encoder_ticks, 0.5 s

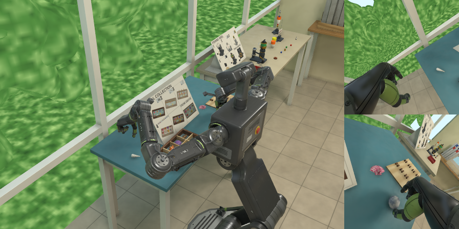R joints 95 77 -124 118 -139 80 -61, 388 -447 49, 0 0 -100, 43 -90 0, 32, tips 15 14 125, 15 79 126, 6 44 74, -10 40 66, -22 39 60. L joints 132 82 -105 118 82 -85 45, 420 376 331, -1 -1 -100, -99 -17 1, 30, tips 15 -16 124, 15 -78 125, 6 -44 74, -10 -40 66, -21 -39 60. Torso joints 441. Base. Camera -590 1308 1398, 51 -64 -57, -78 -62 0
3130,2928,639,3392,467,2958,1359,32,15,14,125,15,79,126,6,44,74,-10,40,66,-22,39,60,3552,2977,852,3390,2981,1083,2560,30,15,-16,124,15,-78,125,6,-44,74,-10,-40,66,-21,-39,60,441,0,0,2048

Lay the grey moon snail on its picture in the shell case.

3042,2901,658,3354,426,2918,1403,32,15,14,125,15,79,126,6,44,74,-10,40,66,-21,39,60,3552,2976,852,3389,2982,1083,2560,29,15,-16,124,15,-78,125,6,-44,73,-10,-40,65,-21,-39,60,440,0,0,2048
